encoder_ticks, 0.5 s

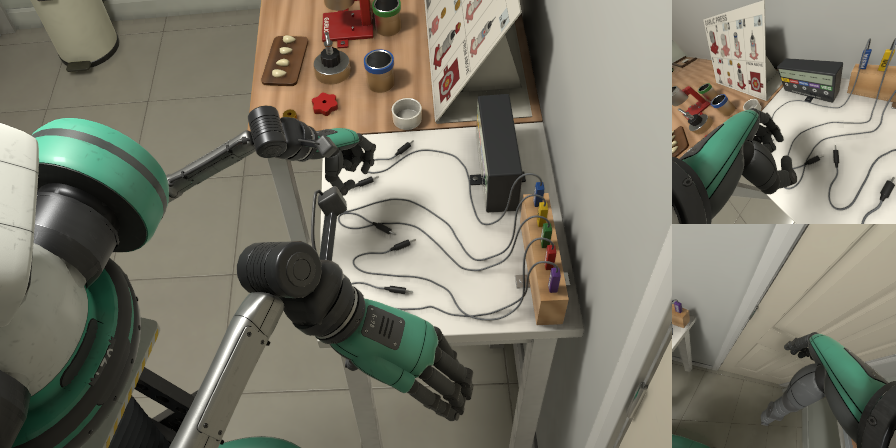R joints 112 18 -83 96 -106 93 -104, 471 42 1255, 0 0 -100, 100 0 0, 96, tips 15 -12 123, 21 106 124, 4 106 125, -13 107 122, -28 104 102. L joints -31 12 48 136 22 -77 50, 273 506 974, 32 -13 -94, -38 -93 0, 13, tips 17 -27 106, 17 -66 107, 6 -43 74, -10 -41 66, -22 -39 59. Torso joints 352. Base. Camera 583 -308 2025, -25 55 -80, 96 27 -12
3324,2254,1104,3135,846,3107,865,96,15,-12,123,21,106,124,4,106,125,-13,107,122,-28,104,102,1699,2188,2599,3601,2295,1172,2615,13,17,-27,106,17,-66,107,6,-43,74,-10,-41,66,-22,-39,59,352,0,0,2048

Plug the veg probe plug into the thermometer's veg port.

3324,2254,1104,3135,846,3108,866,96,15,-12,123,21,106,124,4,106,125,-13,107,122,-28,104,102,1636,2186,2536,3536,2253,1301,2672,13,17,-27,106,17,-67,107,6,-44,75,-10,-41,66,-22,-39,59,352,0,0,2048
